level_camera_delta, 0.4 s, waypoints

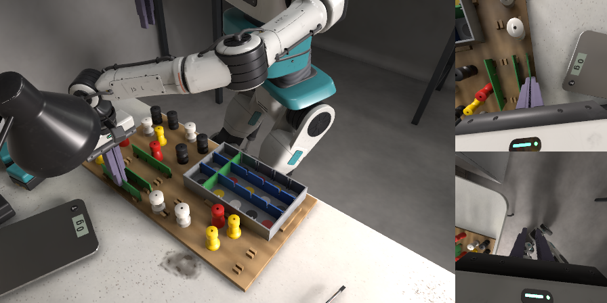R -265 459 1111, 0 100 0, 46 0 89, 24. L -270 625 572, 1 100 0, -64 0 -77, 2. Base. Camera 669, -1 68 73, 100 1 0

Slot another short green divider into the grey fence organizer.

R500500500 L505439500500497500498 B500500500
